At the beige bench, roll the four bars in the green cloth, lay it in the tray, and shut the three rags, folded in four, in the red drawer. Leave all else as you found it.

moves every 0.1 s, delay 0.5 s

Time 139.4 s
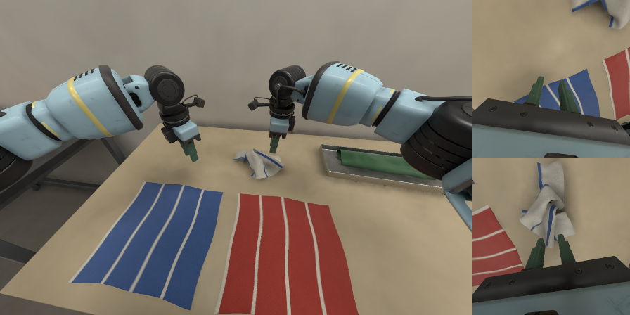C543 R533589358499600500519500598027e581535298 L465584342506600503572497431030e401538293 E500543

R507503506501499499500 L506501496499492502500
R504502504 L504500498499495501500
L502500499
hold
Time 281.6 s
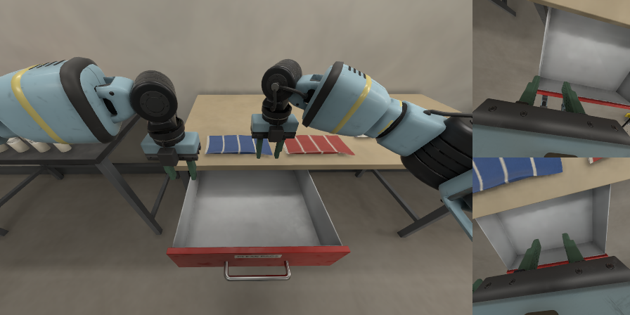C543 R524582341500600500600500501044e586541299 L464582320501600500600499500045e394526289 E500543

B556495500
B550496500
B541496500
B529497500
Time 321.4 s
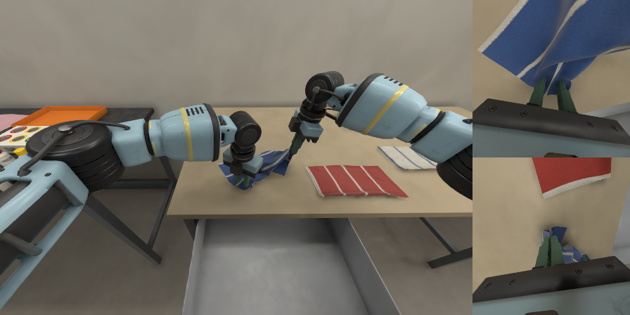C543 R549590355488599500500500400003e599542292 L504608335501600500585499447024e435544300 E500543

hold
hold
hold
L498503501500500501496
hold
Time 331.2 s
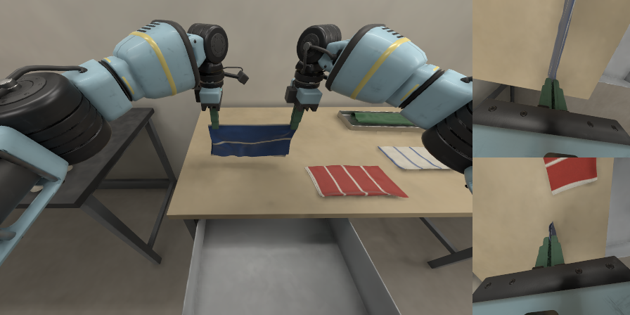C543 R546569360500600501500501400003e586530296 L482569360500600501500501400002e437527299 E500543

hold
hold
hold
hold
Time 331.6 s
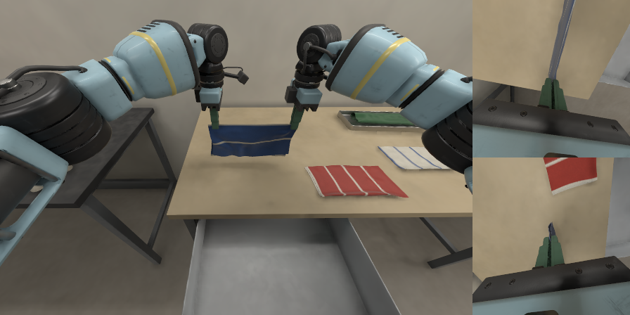C543 R546569360500600501500501400003e586530296 L482569360500600501500501400002e437527299 E500543

hold
R501505501 L499505501
R501510501 L499510501
R501516502499501499500 L499516501499499500500
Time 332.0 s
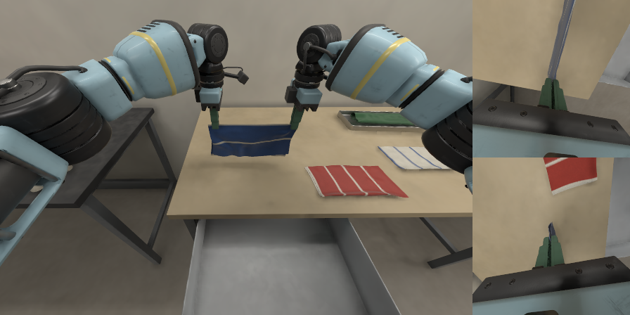C543 R546569360500600501500501400003e586530296 L482569360500600501500501400002e437527299 E500543

R502520501 L499520501
R501521495502500499500 L499521496502500500500e485505501
R501520489505500500500 L498521489504500501500e473505499
R502519484506500500500 L498519483506500500500e468506499
R502519481506500500500 L499520480506500500500
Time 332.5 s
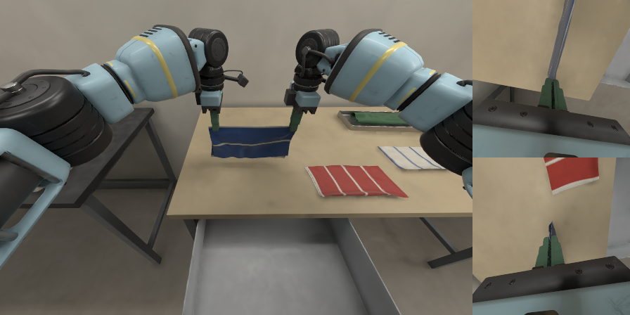C543 R546573361500600500500500400003e586532297 L482572361500600500500500400002e437529299 E500543

R501518481507500500500 L499518480507499500500
R502518481507500500500 L499519480507499500500
R502518480507501500500 L499518480506500500500
R501517480507501500500e521505488 L499518480506500500500
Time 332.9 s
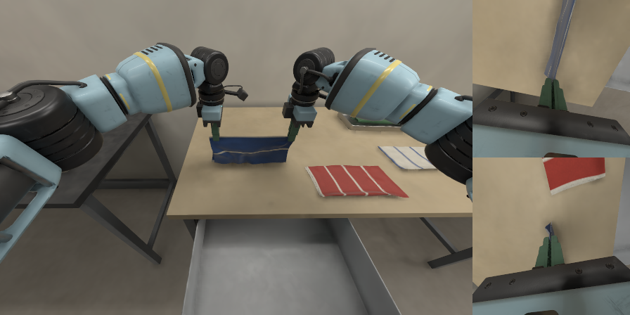C543 R546581357500600506500506400003e593536294 L482581357500600506500506400002e428532299 E500543

R501517481507500500500 L498518480507499500500
R501517481507500500500 L498518480507499500500
R502517480507500500500 L499517480508500500500
R502517480508500500500 L499517479508500500500e487503496
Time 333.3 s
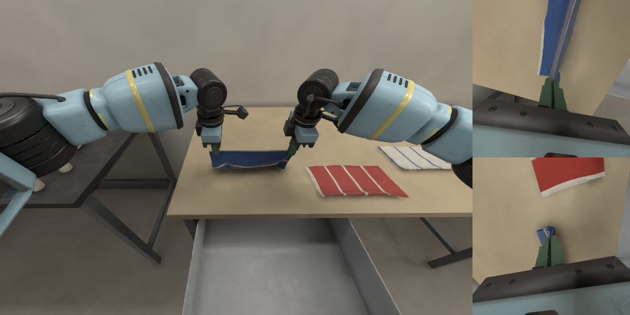C543 R546589348500599517500517401003e604540289 L482589348500599517500517401002e417534298 E500543

R501516480508500500500 L498517479508500500500e491502497
R501516479508501500500 L498516479508499501500
R502515478508501500500 L499515477507499500500
R502512478507500500500 L499512477507500500500
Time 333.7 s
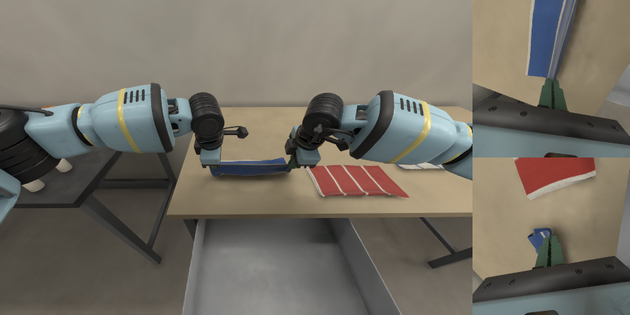C543 R546596340500596528500528404003e611543285 L482595340500596528500528404002e411537296 E500543

R501509480506500500500 L498510480506500500500
R501508483505500499500 L498509483505499500500
R502506488504500499500e504513494 L498507487503499500500
R502504493502501500500e504517494 L499504491502500501500
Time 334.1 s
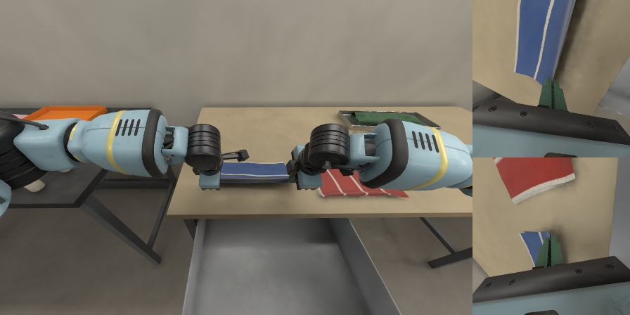C543 R546603331500592540500540408003e617547280 L482602331500592540501540408002e408539295 E500543

R502503496 L499502496
hold
R501500500 L498501499500499500500
hold
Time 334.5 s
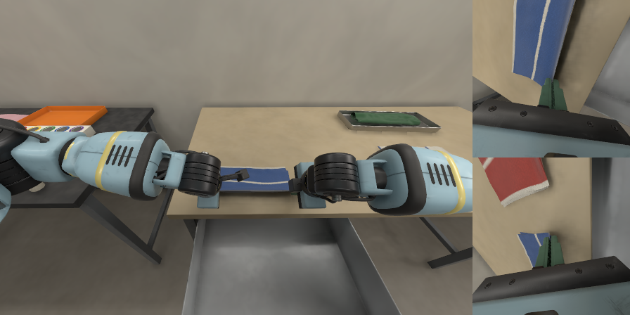C543 R546606324500588547500547412003e619551278 L482606324500588547501547412002e407541295 E500543

hold
R502499499500500500511 L499499498500500500512
R501498499 L499498498
hold
hold
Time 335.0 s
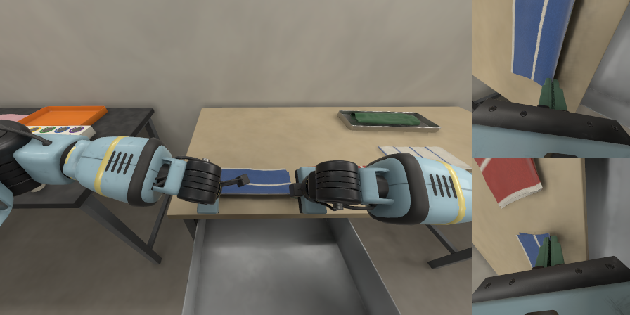C543 R546606323500588548500548412003e620554277 L482606323500588548500548412002e407541295 E500543

hold
hold
hold
R500499497499500499503 L500500497498500500500
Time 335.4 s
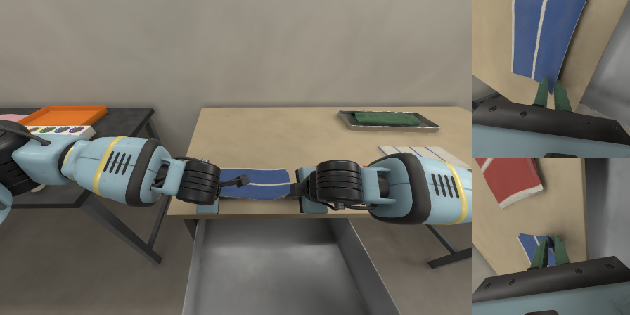C543 R546606323500588548500548412014e620554277 L482606323500588548500548412014e407541295 E500543

R500499495498499499500 L501499495497500500500
R500499494496499500500 L501499494495499500500
R500498493494500500500 L500499493493500500500
R500498492492500500500 L500499492492500500500
R499499491491500500500 L500498490492500500500
R500499490491500500500 L500498489491500500500
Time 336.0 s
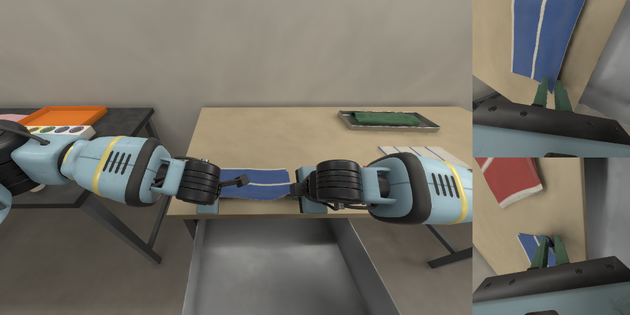C543 R546606322501588547500547412017e620554277 L482606322500589546500546411014e407541295 E500543

R500498489490500500507 L500498490490500500510
R500495491490500500500 L500496492490500500500
R500492494491500500500 L500492494491500500500
R500488497491500500500 L500488497491500500500e501493500
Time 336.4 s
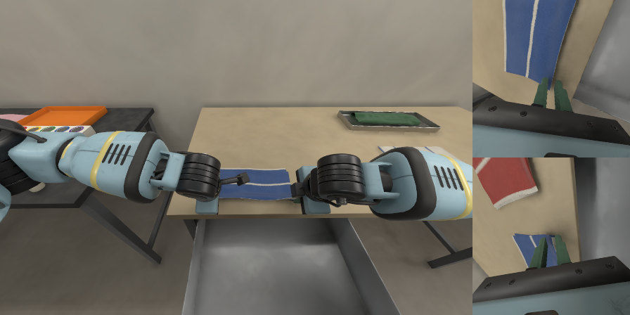C543 R546605319500593538501538407017e620552277 L482605319500593537501537407014e407540295 E500543

R500486498491500500512 L500486499491499500512e501491500
R501487500492498499500 L500487499492498500500
R501488502493496499500 L500487500494496500500
R501489502495494499500e497491503 L499489501495494500500
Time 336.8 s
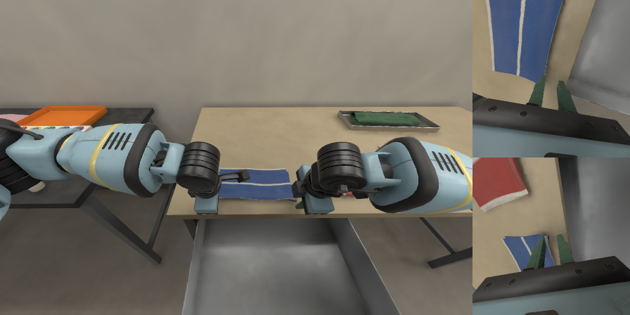C543 R546603315500597524500524403024e619551278 L482603314500597523500523403024e406540295 E500543

R502490503497492500500 L499490501496492499500
R502490503497491500500 L499490501497491499500
R502490503497491499500 L499490501497491500500
R502489504497492499500 L499490501497491500500
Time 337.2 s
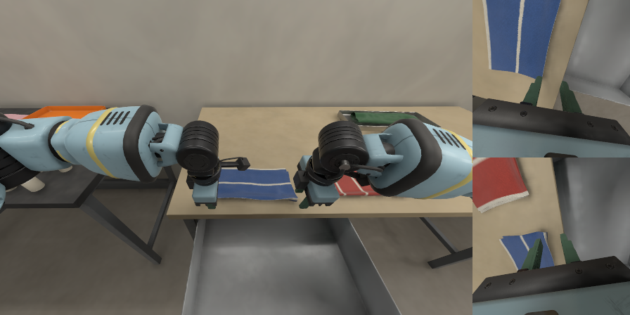C543 R546597314500599511503511401036e617548280 L482597314500599510503510401036e407536295 E500543

R502490504497492500500 L500490501498492500500
R502492503498492500500 L500491501498493500500
R501493502498494499500 L500493501498494500500
R501495502499496499500 L499496500498495500500
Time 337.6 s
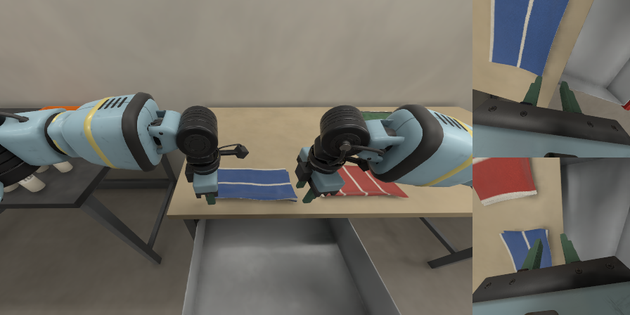C543 R547593315500600505515505401036e616545281 L482593314500600504515504401036e407535295 E500543

R501497502499497500500 L499497500
L500498500500499499500
hold
L500501500500500500500
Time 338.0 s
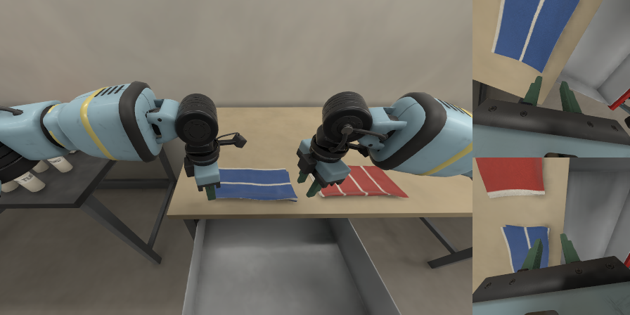C543 R548589317500600501527501404036e615543282 L482589315499600501527501404036e407533295 E500543

hold
hold
hold
R498500503500498500508 L502500500500498500508
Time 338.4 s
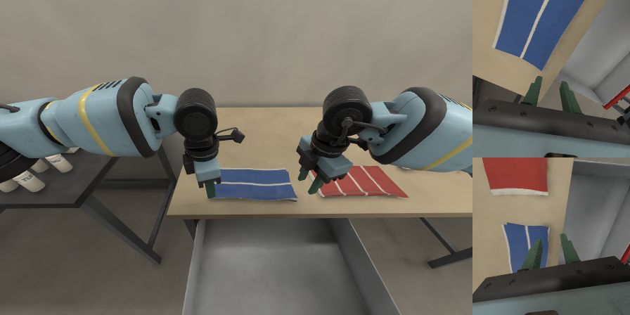C543 R548588317500600500530500405036e615543282 L481587315500600500530500405036e407533294 E500543

R495500506500495500500 L504500500501495500500
R493501510500491500500 L507501500502491499500
R491502513499489500500 L509502499503489499500
R488502515499487500500 L510502499503487499500e507497502
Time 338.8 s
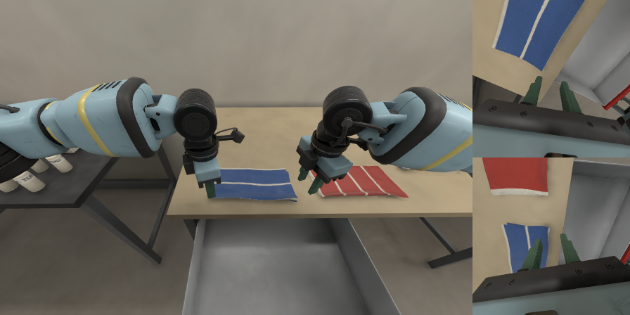C543 R548588317500600500530500405036e615543282 L481588315500600500530500405036e407533295 E500543

R487502517499486501500 L511502499503486499500e508495502
R487502518499485501500 L512502499503485499500
R487502518499485500500 L512501499504485499500
R488502517500486500500 L511502499504486499500
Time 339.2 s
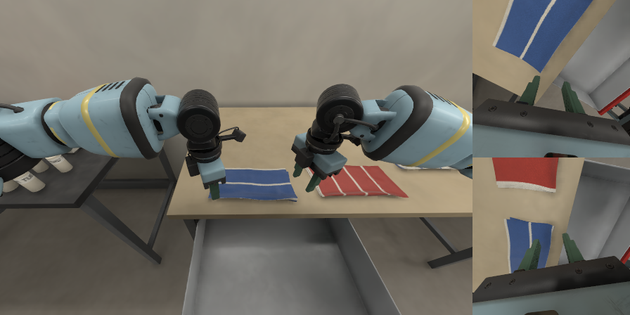C543 R545588322500600499541499409044e611543285 L484588315501600502541502409044e409533295 E500543

R488501517500486501500 L511502499503486499500
R487502518499485501500 L511502499503485498500
R487502518499485500500 L512502499504485498500
R487504516500486500500 L512504500504486499500
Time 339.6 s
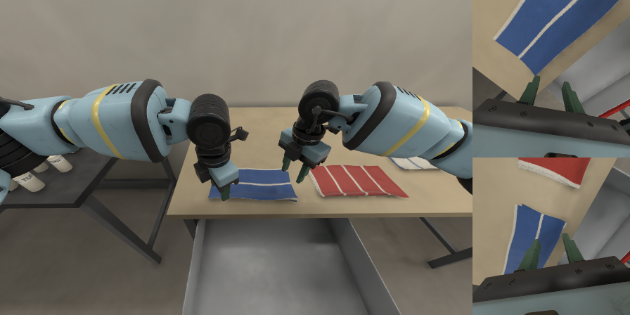C543 R539589329500600497561498421044e603544290 L490589314501600508561505421044e413532296 E500543

R486505514500485501500 L512505500503486498500
R486508511499485501500 L513507502503485497500
R484511509500486501500 L513508503503485497500e512499502
R484512508500486501500 L514509503504486497500e513500502
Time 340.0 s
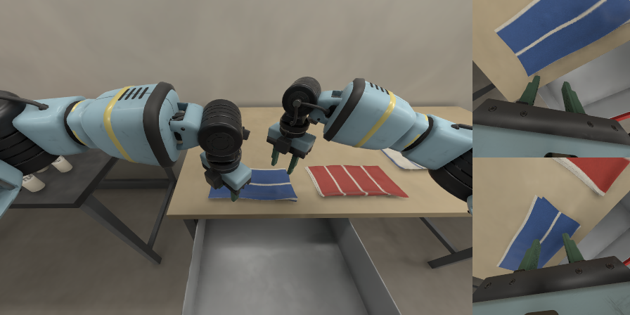C543 R534590337500600495577497436044e595544294 L495590314501599513577508437044e417531297 E500543

R484512508500486501500 L514509503504486497500
R484512508500485501500 L514510503504486496500
R484513507500485501500 L514510503504486496500
R484512507500486501500 L514509502504486497500
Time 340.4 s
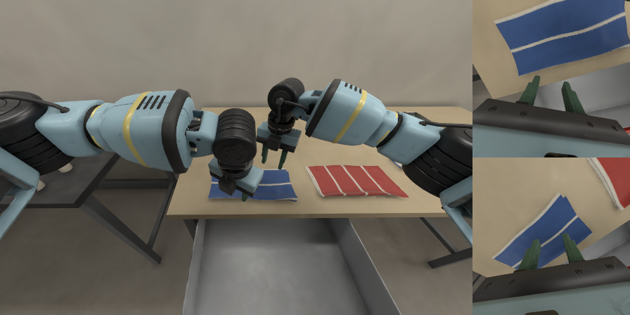C543 R527593342500600494589498455044e587545297 L500593314501598518590507457044e423532299 E500543

R485512507499486501500 L513509503504486497500
R487510507499487501500 L511508503503488497500
R489508506500490501500 L509507502502491497500
R492506504501493500500 L507504501502493498500
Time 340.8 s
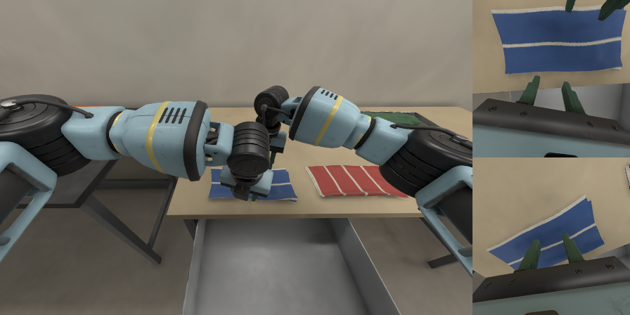C543 R520599346500600493597499477044e578548299 L507597316501597524597504478044e429535300 E500543

R495504502500496500500 L505503501501496499500
R498502501500498500500 L502501500501498500500
hold
L500500500
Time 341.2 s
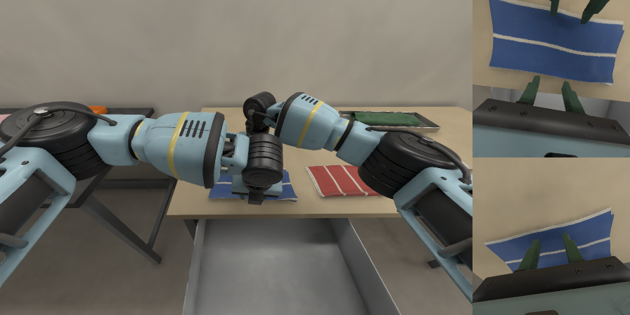C543 R514603349500600492600500496044e570550300 L512601317500596528600501496044e435537300 E500543

hold
hold
R500505500
R500510501
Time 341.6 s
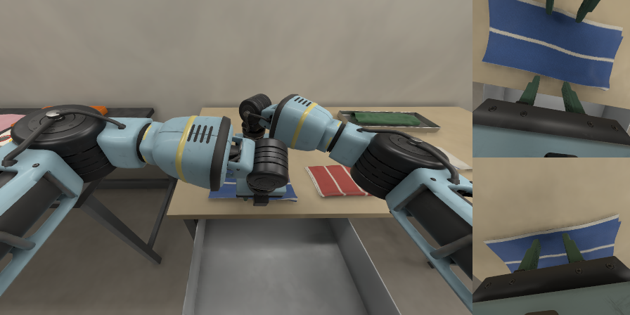C543 R513605349500600492600500500044e568550300 L513601317500595530600500501044e437538300 E500543

R500511501
R499508501
R499504500
R500501500
hold
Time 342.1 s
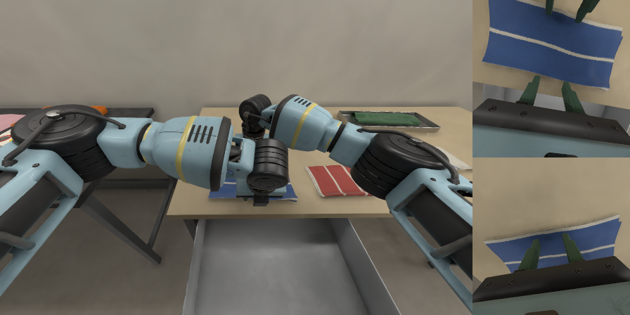C543 R513606349500600492600500500044e568551300 L513602317500595530600500501044e437538300 E500543

hold
R500501499
R500501497
R500501495
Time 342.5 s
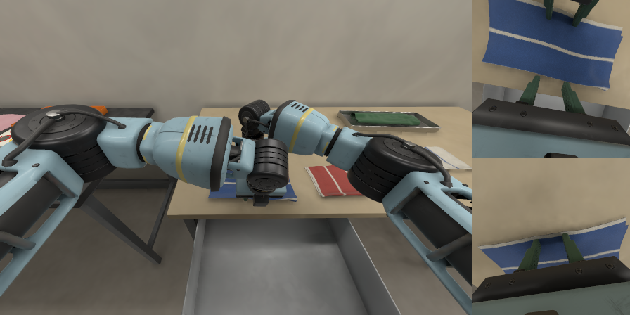C543 R513609350500600492600500500044e568552300 L513602317500595530600500500044e437538300 E500543

R500501493499500501500
R500501493
R500501494
R500501495
hold
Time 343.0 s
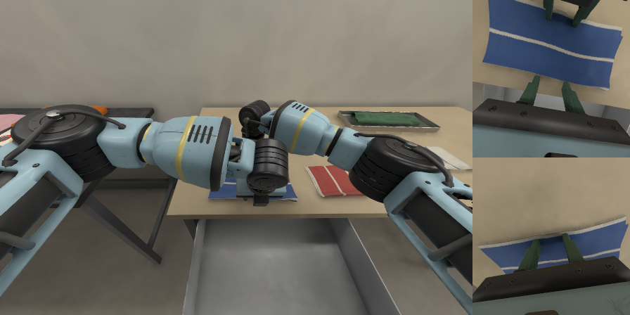C543 R513609349500600492600500500044e569552300 L513602317500595530600500500044e437538300 E500543

hold
R500501499
hold
hold
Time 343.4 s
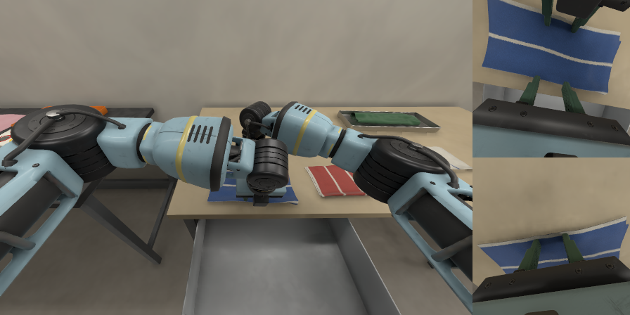C543 R513609346500600492600500500044e571553300 L513602317500595530600500500044e437538300 E500543

hold
L500500500498500500500
L500501500497500500500
L500502500495500500500
L500503500494500499500e498500500
L500504500493500499500
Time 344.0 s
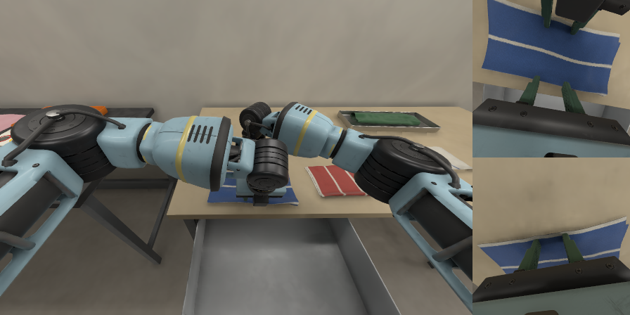C543 R513609346500600492600500500044e571553300 L513602317500595530600500500044e437538300 E500543

L500504500492500500500
L500504499491500500500
L501503499492500500500
L500504500492500500500
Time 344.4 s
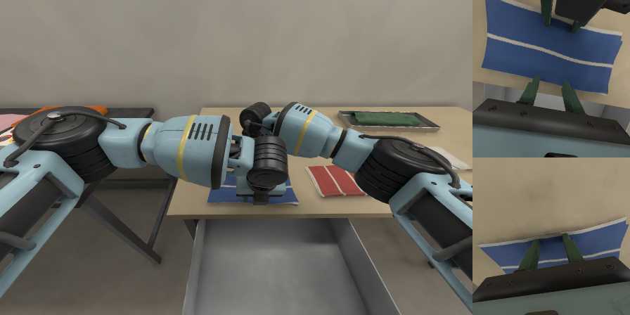C543 R513609346500600492600500500044e571553300 L513602317500597524600500500044e436538300 E500543

L500505500492501500500
L500509500495500500500
L500511500498500500500
L500510500
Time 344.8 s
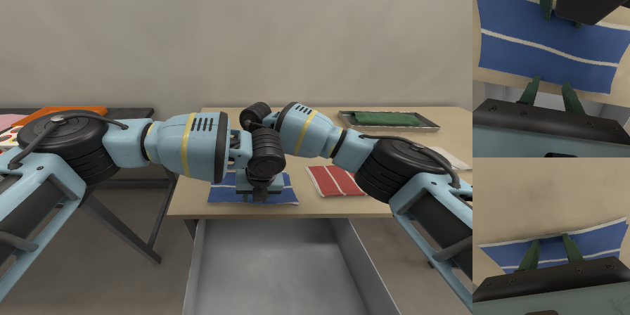C543 R513609346500600492600500500044e571553300 L513604317500599512600500500044e437541300 E500543

L500507500
hold
L500503500
hold
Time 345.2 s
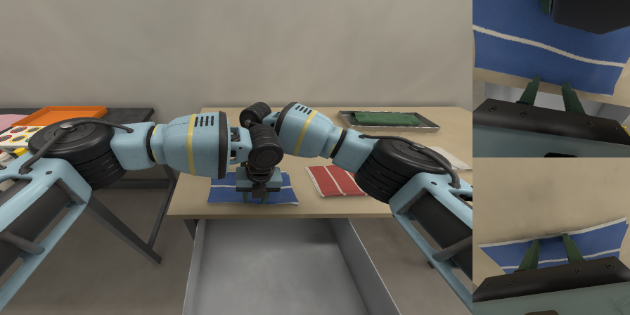C543 R513609346500600492600500500044e571553300 L513607317500600503600500500044e437544300 E500543

hold
R500501500500500500496 L500503500500500500495
R500502500500500500490 L500503500500500500490
hold
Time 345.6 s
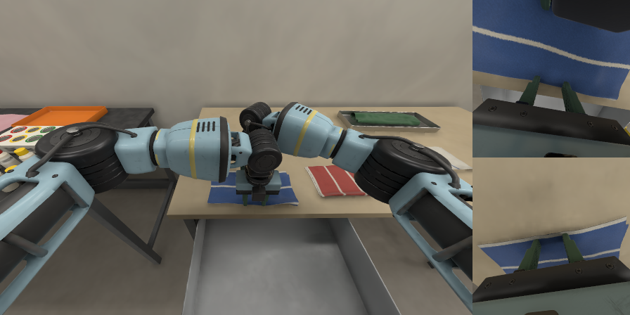C543 R513609346500600492600500500044e571553300 L513609317501600503600499500044e437545301 E500543

hold
hold
R500502501500500500497 L500503500500500500497
hold
hold
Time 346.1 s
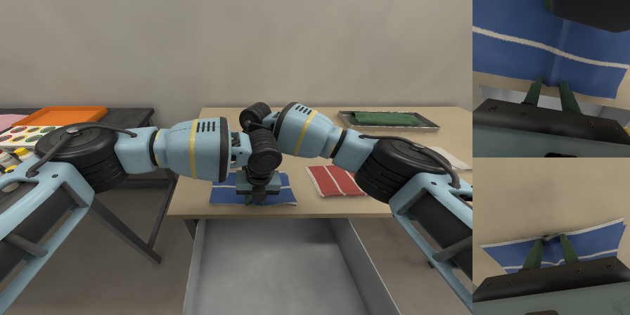C543 R513609346500600492600500500034e571553300 L513609317501600503600499500035e437545301 E500543

R500502500500500501496 L500503500499500500496
hold
hold
hold
R500502501500500500496 L499503500500500500495
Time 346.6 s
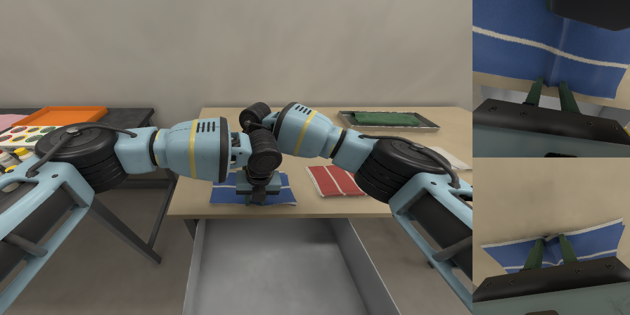C543 R513609346500600492600500500032e571553300 L513609317501600503600499500032e437545301 E500543

hold
hold
hold
R500502500499500500496 L500503501500500501496
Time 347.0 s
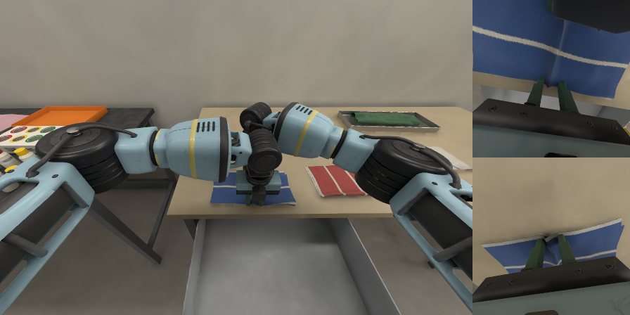C543 R513609346499600492600501500028e571553300 L513609317501600502600499500028e437545301 E500543

hold
R500502500500500500500
hold
R500502501500500500495 L499503500500500500496
hold
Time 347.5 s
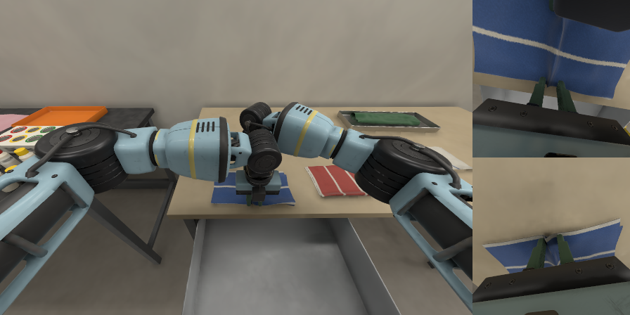C543 R513609346499600492600501500020e571553300 L513609317501600503600499500020e437545301 E500543

hold
hold
hold
hold
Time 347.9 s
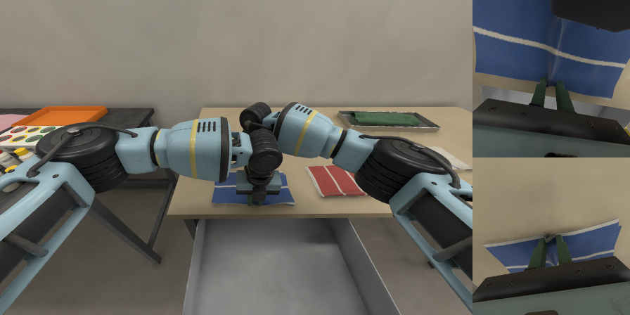C543 R513609346500600492600500500016e571553300 L513609317500600503600500500016e437545301 E500543

R500502500500500500496 L500503500499500500496
hold
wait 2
R500502501500500500494 L499503500500500500494
R500502501500500500494 L499503500500500500494
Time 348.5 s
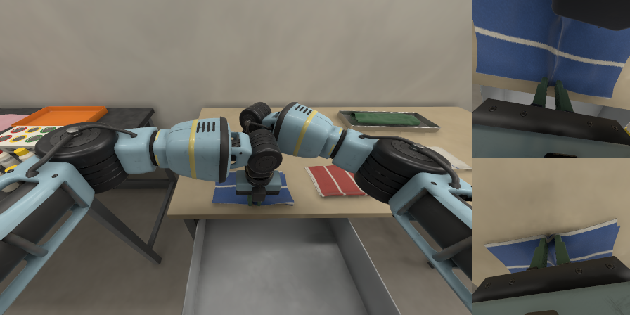C543 R513609346500600492600500500012e571553300 L513609317501600503600499500015e437545301 E500543

L500503500
hold
hold
hold
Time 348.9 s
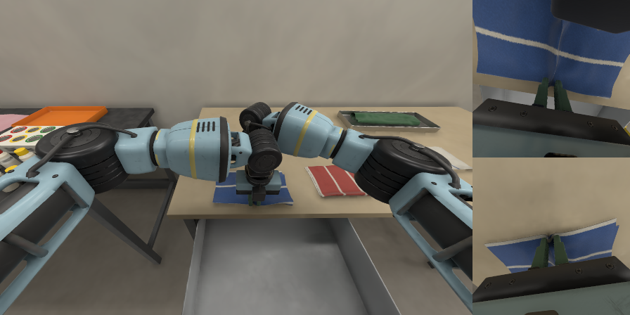C543 R513609346500600492600500500005e571553300 L513609317501600503600499500006e437545301 E500543

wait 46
R500499500 L500500500
R501496500 L500497500
R501491501 L500492500500500501500
R500486501 L500487500
R500484500 L500484500501499500500
R500485500 L500484499
R500486500 L500486500
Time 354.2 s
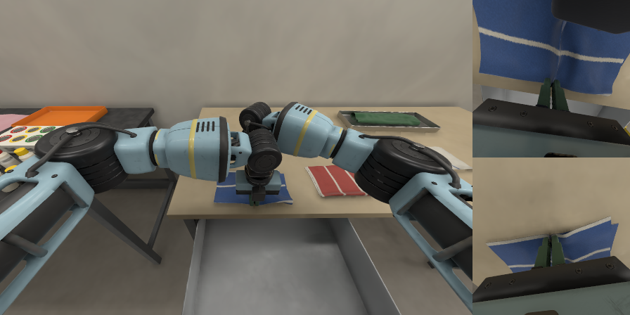C543 R513608345500600492600500500005e571552300 L513608316501600503600499500006e437545300 E500543

R500488500 L500489500e502490500
R500491500 L500492500500500501500
R500495500 L500494500
hold
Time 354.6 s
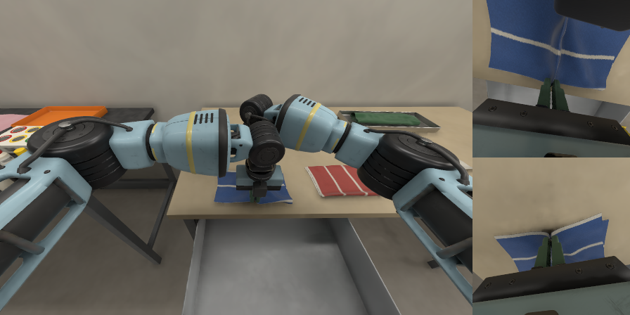C543 R513602346500600492600500500005e572549300 L513602316500600504600500501006e437542300 E500543

hold
R500500500
hold
R500499500 L500499500
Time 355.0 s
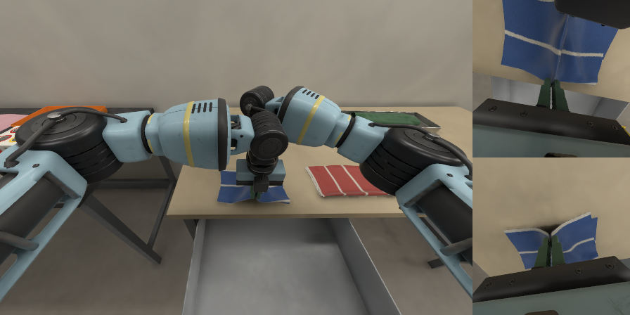C543 R513597346500600492600500500005e571547300 L513598316499600504600501501006e437538300 E500543

R500494500 L500494500
R500488500 L500488500501500500500
R500479500 L500479499
R500471500 L500471499501501499500
R499466500500500499500 L500466500
R499463500 L500463501
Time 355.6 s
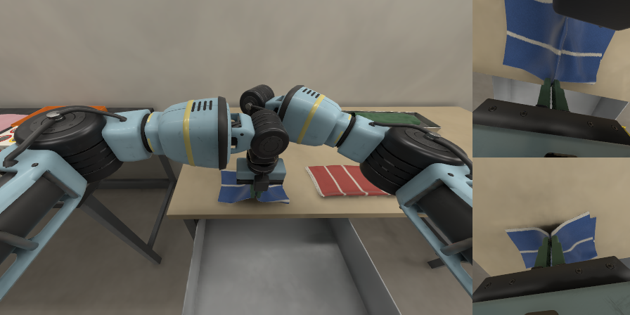C543 R513597346500600492600500500005e571546300 L513597316499600504600501501006e437538300 E500543

R500464500 L500464501
R501469501500502500500e496476498 L499469501500502500500e501480496
R502481503500507500500e499479497 L496481503500507500500e497486497
R504492504500511500500e501488498 L492492505500511500500e493496499
